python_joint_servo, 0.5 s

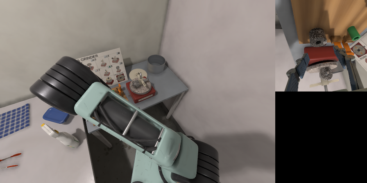R joints -77 55 -13 102 -52 45 -37, 387 347 95, 61 -36 -71, 50 87 -1, 75. Torso joints 334. Base. Camera -8 147 769, 58 10 -81, 17 -99 0
arm.servo_j([-1.352, 0.962, -0.222, 1.784, -0.900, 0.789, -0.640])
arm.gripper.move(0.075)
torso.move(0.334)
base.move(0.000, 0.000, 0.000)

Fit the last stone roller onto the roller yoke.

arm.servo_j([-1.354, 1.051, -0.225, 1.746, -0.914, 0.755, -0.591])
